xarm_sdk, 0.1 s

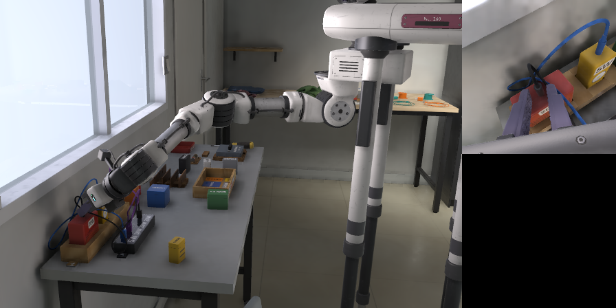R 706 578 939, 78 -3 -62, -4 -100 0, 22. Base. Camera -95 1400 1400, 42 -86 -27, -90 -44 1
arm.set_servo_cartesian([706.3, 577.8, 938.7, -179.7, -51.6, -2.8])
arm.set_gripper_position(167)
base.move(0.0, 0.0, 0.0)

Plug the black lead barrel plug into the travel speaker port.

arm.set_servo_cartesian([691.1, 577.7, 951.7, -179.7, -51.6, -2.8])
arm.set_gripper_position(337)
base.move(-0.1, -0.2, 0.0)
